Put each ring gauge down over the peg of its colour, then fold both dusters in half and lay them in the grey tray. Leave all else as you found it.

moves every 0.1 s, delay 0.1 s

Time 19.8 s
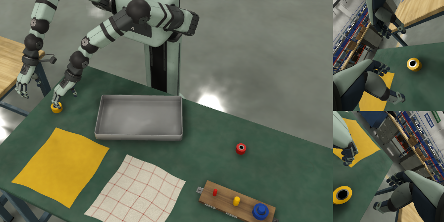C550 R357759489501600500452500412058t513504604i518575605m503575605r489575602e390671568 L392765481500600500580500560070t513502604i518420605m503419605r490419602e472683519

B499478499
B500483499
B500489499
B500494499
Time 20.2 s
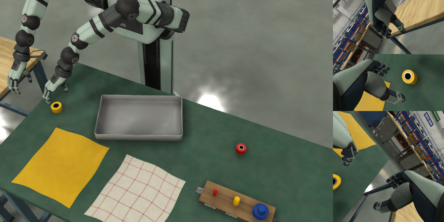C550 R348759495501600500451500413058t513504604i518575605m503575605r489575602e381671574 L383765487500600500580500560070t513502604i518420605m503419605r490419602e462683523

hold
hold
hold
hold
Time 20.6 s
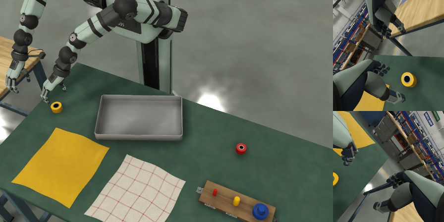C550 R347759496501600500451500413058t513504604i518575605m503575605r489575602e379671574 L382765487500600500580500560070t513502604i518420605m503419605r490419602e461683524

hold
hold
hold
hold
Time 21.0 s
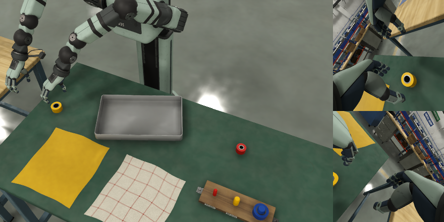C550 R346759496501600500451500413058t513504604i518575605m503575605r489575602e379671575 L381765488500600500580500560070t513502604i518420605m503419605r490419602e461683524

L500504501t500496500i500503500m500503500r500504500
L497512502t500494500i500505500m500505500r500505500
L493523503t500494500i500505500r500505500e490521492
L491531504t500495500i500505500m500505500r500505500e488528490
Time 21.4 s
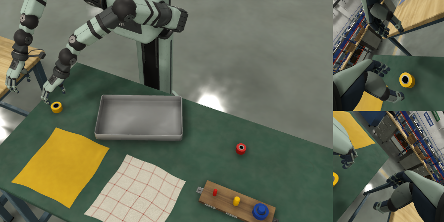C550 R347759496501600500451500413058t513504604i518575605m503575605r489575602e379671574 L380769488500600500580500560062t513498604i518423605m504423605r490423602e459685524

L493533504t500495500i500502500m500501500e490530489
L496530502t501481499i500510500m500505499e493527490
L499523501t500499500i500502500m500502500
L501515501
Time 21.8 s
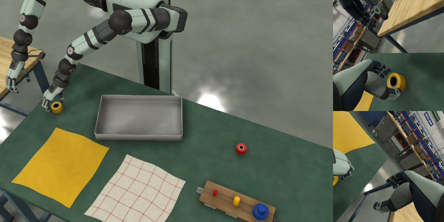C550 R346759496501600500451500413058t513504604i518575605m503575605r489575602e379671574 L377783489501600500580499560045t513487604i518430605m504427605r490427602e455696520

L502507501t499508500
Lt500504500
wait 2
L501499500t500496500i500503500m500504500r500504500
Lt500495500i500505500m500505500r500505500
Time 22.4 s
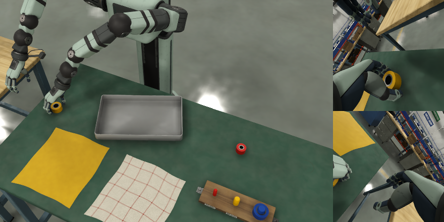C550 R346759496501600500451500413058t513504604i518575605m503575605r489575602e379671574 L377786489500600500580500560053t513494604i518428605m504427605r490427602e454699519

Lt500495500i500505500m500505500r500505500
Lt500495500i500505500m500505500r500505500
L502498501t500496500i500505500m500505500r500505500
Lt500496500i500501500m500501500r500505500
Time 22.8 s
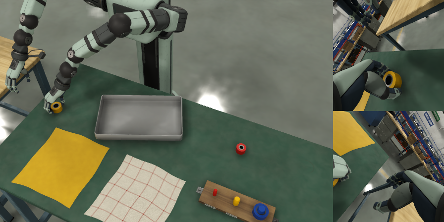C550 R346759496501600500451500413058t513504604i518575605m503575605r489575602e379671574 L377786489500600500580500560043t513488604i518433605m504433605r490433602e454699519

Lt500494499i500503499m500502499r500505500
Lt501477495i500512498m500507498
L501499500t503463487i499522494m500512496
Lt504460484i499524493m500514496
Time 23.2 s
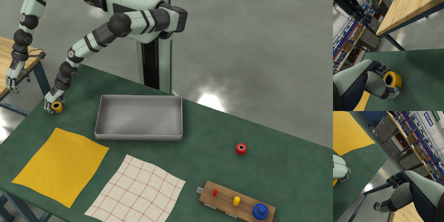C550 R346759496501600500451500413058t513504604i518575605m503575605r489575602e379671574 L377786489500600500580500560039t513486604i518435605m503434605r490439602e455699519

Lt504460483i499526493m500516496r500501500
L501498500r500507498
Li499526492
L502498501
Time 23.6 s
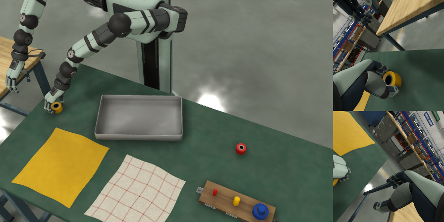C550 R346759496501600500451500413058t513504604i518575605m503575605r489575602e379671574 L377786489500600500580500560036t513484604i518436605m502434605r489440602e454699519

L502497501
hold
L502494499
L505490498500499500500
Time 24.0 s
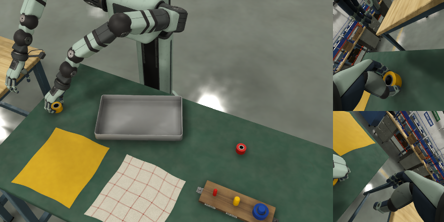C550 R346759496501600500451500413058t513504604i518575605m503575605r489575602e379671574 L377786489500600500580500560036t514484604i516436605m502435605r489442601e455699519

L510481494500497500500t502459482m502515495r501504500
L516469490500495501500
L521461486500493501500
L526459483500492500500
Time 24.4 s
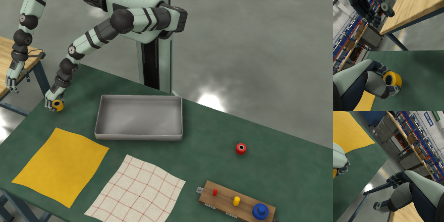C550 R346759496501600500451500413058t513504604i518575605m503575605r489575602e379671574 L381778486500600500578500563036t514484605i516436605m503435605r489442602e459692519

L530462480500492499500
L534468476500491499500
L537477473500491500500
L541486471500492500500t501459482
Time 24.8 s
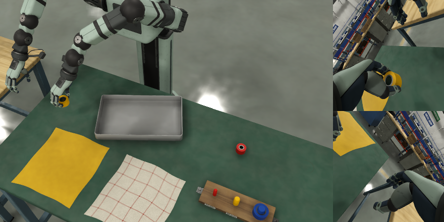C550 R346759496501600500451500413058t513504604i518575605m503575605r489575602e379671574 L393762477500600500569500573036t514484605i516436605m503435605r489442602e469681518

L543492469500492500500
L543496469500492500500
L542499470500492500500
L543499470499492500500e526503487
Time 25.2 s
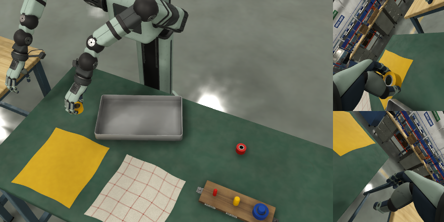C550 R347759496501600500451500413058t513504604i518575605m503575605r489575602e379671574 L411759464500600501559500581036t513484605i516436605m503435605r489442602e481677513

L543499470499492500500e525504488
L543499470500492500500
L542498470500493500500
L541499470500493499500
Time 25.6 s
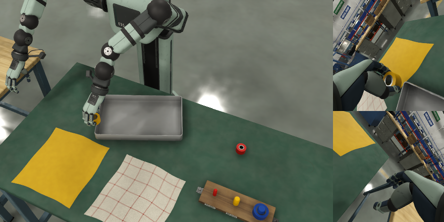C550 R347759496501600500451500413058t513504604i518575605m503575605r489575602e379672575 L430759450500600500549500587036t513485605i516436605m503435605r489442602e493677509

L541499471500492499500
L542499470499492500500t501459482
L542498470499492500500
L543499471500492500500
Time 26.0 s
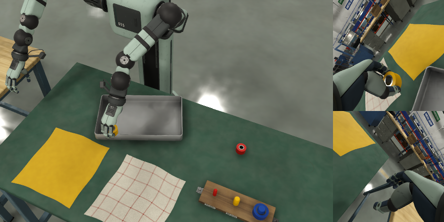C550 R347759496501600500451500413058t513504604i518575605m503575605r489575602e379672575 L449759436500600500538500592036t513485604i516436605m503435605r489442602e502679506

L542499471500492500500
L541498470499492500500
L541498470499493500500
L542499471500492500500
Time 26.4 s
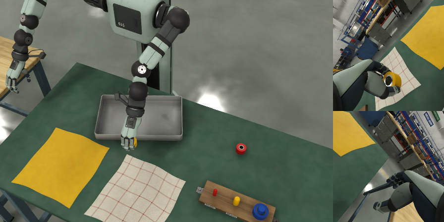C550 R347759496501600500451500413058t513504604i518575605m503575605r489575602e379672575 L467760423500600500527500596036t512485604i517436605m503435605r489441602e509683503

L540499472500492500500
L537499474499493500500
L529498480499495500500
L519498487500497500500
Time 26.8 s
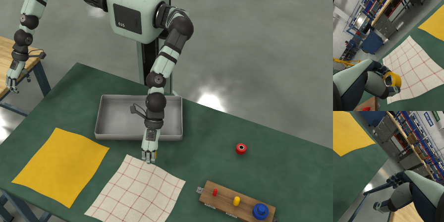C550 R347759496500600500451500413058t513504604i518575605m503575605r489575602e379672575 L485760410500600500515500599036t512485604i517436605m503435605r489441602e512689499

L510497494500498500500
hold
L500498502
hold
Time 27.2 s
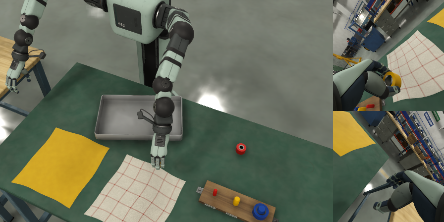C550 R347759496500600500451500413058t513504604i518575605m503575605r489575602e379671575 L491760406500600500512500599036t512485604i517436605m503435605r489441602e512692497

hold
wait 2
L499497503
L498497504
hold
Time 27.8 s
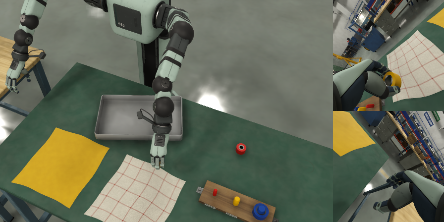C550 R347759496500600500451500413058t513504604i518575605m503575605r489575602e379671575 L491760406500600500512500599036t512485604i517436605m503435605r489441602e512692498

hold
hold
B500501500
B500508501
B501519502
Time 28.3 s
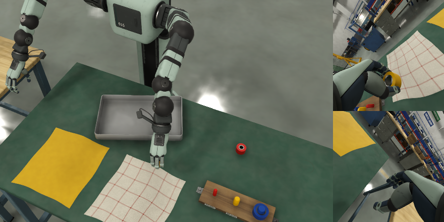C550 R347759495501600500451500413058t513504604i518575605m503575605r489575602e379671575 L491760406500600500512500599036t512485604i517436605m503435605r489441602e512692498

B501530503
B501540505
B501548506
B502554506
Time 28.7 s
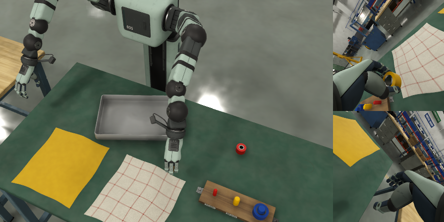C550 R361759487501600500452500412058t513504604i518575605m503575605r489575602e390671568 L506760399500600500511500599036t512485604i517436605m503435605r489441602e524692492

B502558506
B502560507
B501559507
B501555506
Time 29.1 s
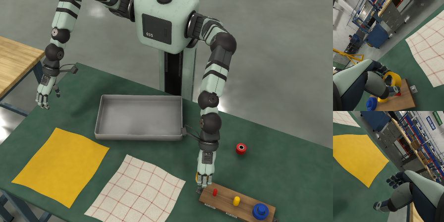C550 R386759472501600500454500411058t513504604i518575605m503575605r489575602e413671554 L533760387500600500509500600036t512485604i517436605m503435605r489441602e548692481

B502550506
B502542505
Lm501515496r500506498 B501534504
B500523502
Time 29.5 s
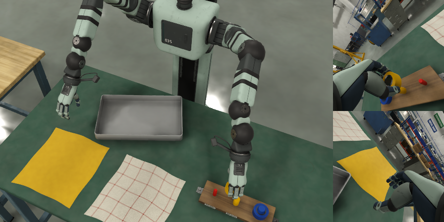C550 R407759460500600500456500410058t513504604i518575605m503575605r489575602e433672542 L555760378500600500507500600036t512485604i517436605m503435605r489441602e570691471

B500511501
hold
hold
hold
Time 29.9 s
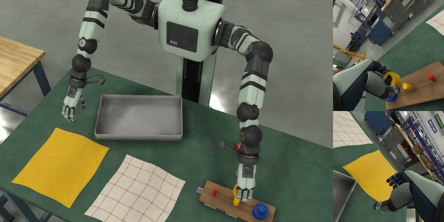C550 R411759458500600500456500410058t513504604i518575605m503575605r489575602e439672539 L559760376500600500507500600036t512484604i517436605m503434606r489441602e576691469

hold
hold
hold
hold
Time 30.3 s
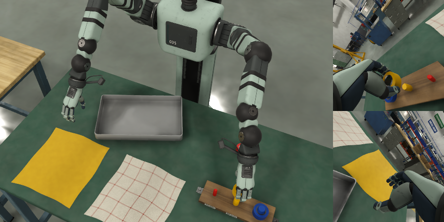C550 R411759458500600500456500410058t513504604i518575605m503575605r489575602e439672539 L560760376500600500507500600036t512484604i517436605m503434606r489441602e576692469

hold
hold
hold
hold
hold
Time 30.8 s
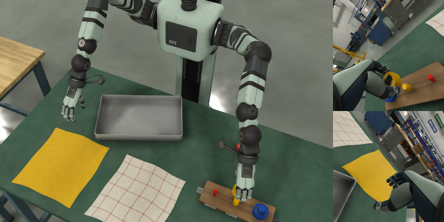C550 R411759458500600500456500410058t513504604i518575605m503575605r489575602e439671539 L559760376500600500507500600036t512484604i517436605m503434606r489441602e576692469

hold
L500503503
L501509504501500500500
L502514505
L501516504501500499500
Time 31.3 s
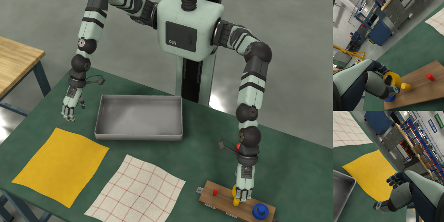C550 R411759458500600500456500410058t513504604i518575605m503575605r489575602e439671539 L560762377500600501507499600036t512484604i517436605m503434606r489441602e576692468

L501517503
L500516502
L500514501
L500513502
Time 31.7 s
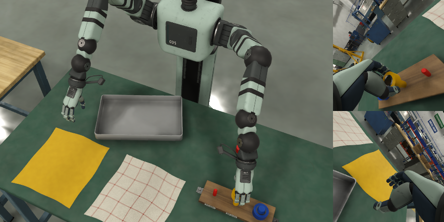C550 R411759458500600500456500410058t513504604i518575605m503575605r489575602e439672539 L560770378501600502507498600036t512484604i517436605m503434606r489441602e577696467

L499514502
L499517502
L499518502
L499516502
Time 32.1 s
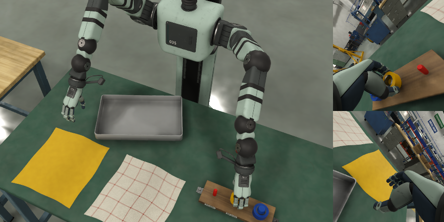C550 R411759458500600500456500410058t513504604i518575605m503575605r489575602e439671539 L560778377501600502507498600036t511484604i517436605m503434606r488441602e576700465

L499509503
hold
hold
Lt503468489i501519495m501512497r501505499
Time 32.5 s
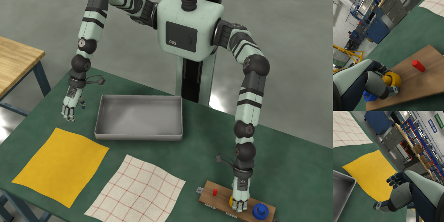C550 R411759458500600500456500410058t513504604i518575605m503575605r489575602e439671539 L560783377501600502507498600036t511484604i517436605m503434606r488441602e576702464

Lt501488498i500507499m500504499r500502500
L499497502t500501500i499500500m500499500r500499500
Li499499500
Lr500499500
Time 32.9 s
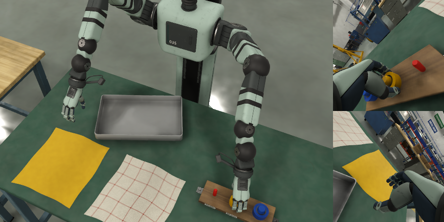C550 R411759458500600500456500410058t513504604i518575605m503575605r489575602e439671539 L560783377501600502507498600040t511487605i517435605m503433606r488440602e576702464

L500496502t500500499i500499500m500499500r500499500
L500492502t500502500i500497500m500497500r500497500
L500486502t501506500i500493500m500494500r501492499
L500475503t501509500i500491500m501492500r501489500
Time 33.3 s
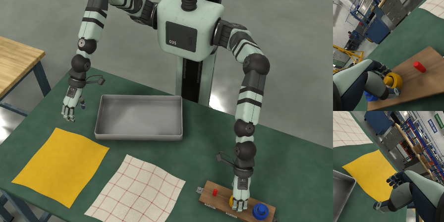C550 R411759458500600500456500410058t513504604i518575605m503575605r489575602e439671539 L560780377501600502507498600044t511488604i517432605m503430606r488437602e576701465

L501467505t501509500i501490500m501491500r501488500
L503467513500501500500t501507500i501492500m501492499r500491500
L506474522i501496500m500496499r500495500
L510484534499502500500i500499500m500499500
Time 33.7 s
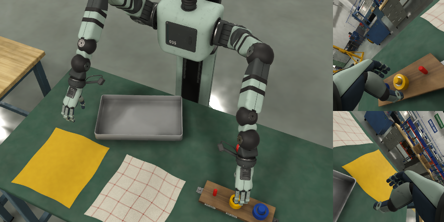C550 R411759458501600500456500410058t513504604i518575605m503575605r489575602e439672539 L561768381501600502508498600065t512498604i518421606m504420605r489424602e578693468

L512493543499504500500i500502500m500502500
L513498548500504500500m500503500
L513499548500504500500i500502500e534487525
L512500548500504500500e534491526
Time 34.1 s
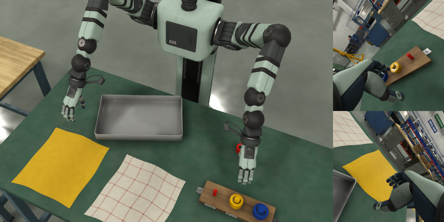C550 R411759458501600500456500410058t513504604i518575605m503575605r489575602e439672539 L566765400500600500513500599064t513499604i518422605m504422605r489423602e592682479

L512501549500504500500e532493527
L513504548500503500500e530496526
L512508546500503500500e528500524
L511513541501504500500e520500519
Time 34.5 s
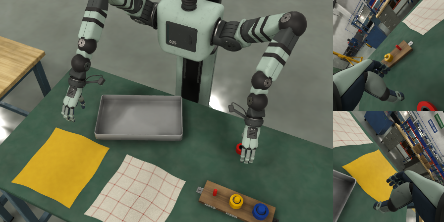C550 R411759458501600500456500410058t513504604i518575605m503575605r489575602e439672539 L571767421500600499519501598064t513499604i518423605m504422605r489423602e607678492

L508516534501503499500e498488512
L505513524500502500500e487484506
L503507514500501500500e490490502
L501503507e493495499
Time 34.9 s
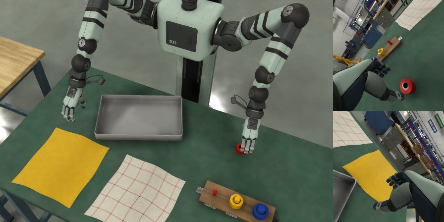C550 R411759458501600500456500410058t513504604i518575605m503575605r489575602e439672538 L574773433500600500523500597064t513499604i518423605m504422605r489423602e610675498

Le493497498
L501500502
hold
hold
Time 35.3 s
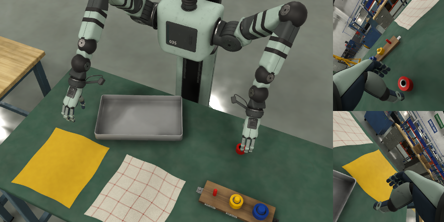C550 R411759458500600500456500410058t513504604i518575605m503575605r489575602e439672539 L574773434500600500523500597064t513499604i518423605m504422605r489423602e608673499

hold
hold
hold
L500499500
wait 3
L499506503t500496500i500503500m500504500r500503500e492499493
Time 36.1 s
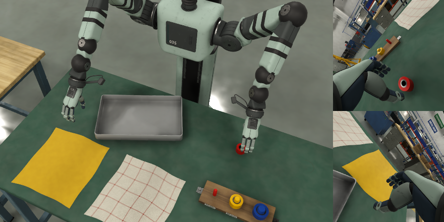C550 R411759458500600500456500410058t513504604i518575605m503575605r489575602e439672538 L574773434500600500523500597064t513499604i518423605m504422605r489423602e608673499

L497513504t500492500i500506500m500507500r500506500e486499487
L496522504500501500500t500489500i500509500m500510500r500509500e483503480
L497527503t500489500i500510500m500510500r500510500e487510476
L499524502t500495500i500502500m500501500r500505500e495514481
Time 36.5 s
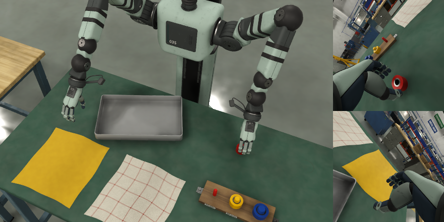C550 R411759458500600500456500410058t513504604i518575605m503575605r489575602e439672538 L573781435500600500523500597047t513490604i517430606m504431605r489430602e603673494

L500517501t501482497i500510499m500505499r500504500
L500507501t499500500i500503500m500503500
L500501501t500495500i500504500m500502500r500504500
Lt500503501i500501500m500501501r500501500
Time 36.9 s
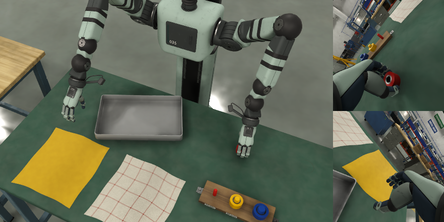C550 R411759458500600500456500410058t513504604i518575605m503575605r489575602e439672539 L573787435500600500523500597035t513484604i518436605m504435605r489435602e602678488

Li500501500m500501500
L500499502t500501500m500502500r500502500
L500498502m500505500r500506500
Lt500498500i500501500m500501500
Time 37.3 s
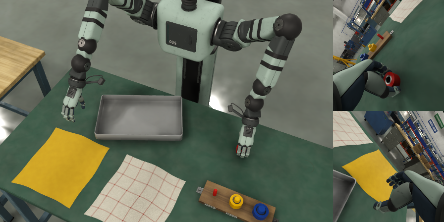C550 R411759458500600500456500410058t513504604i518575605m503575605r489575602e439672539 L573787435500600500523500597036t513485605i518436606m504436605r489438603e602678488

L500497502t501482496i500510498m500505498
L500496501t503467489i500519495m500509497
L499491499t504459481i499524492m500513495
L497484498t504462482i499524492m500514495
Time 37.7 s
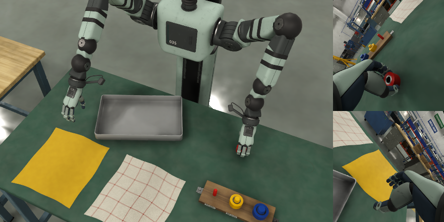C550 R411759458500600500456500410058t513504604i518575605m503575605r489575602e439672539 L573786435500600500523500597031t513481604i518438605m503437605r489442602e602677489

L495471495t505461481i499526491m501516495r500502500
L493460491500499500500t505462482
L489456485
L484458477499499500500
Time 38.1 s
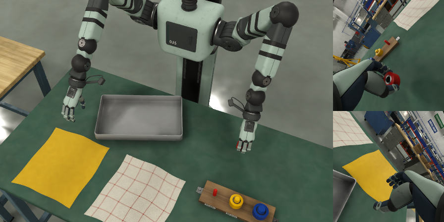C550 R411759458500600500456500410058t513504604i518575605m503575605r489575602e439672539 L571773432500600500523500597030t513480604i519438605m504437605r489444603e598670494

L479467468
L475480461500499500500
L472490457500499500500
L472497457500499500500
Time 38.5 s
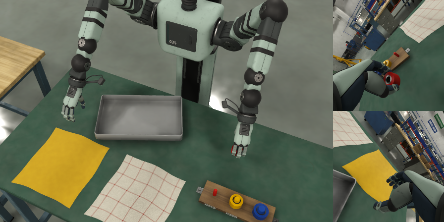C550 R411759458500600500456500410058t513504604i518575605m503575605r489575602e439672538 L561761416500600500521500598030t513480604i519438605m504437605r489444603e588667493

L472499457
L473500458
L474500460499499500500
L477499464
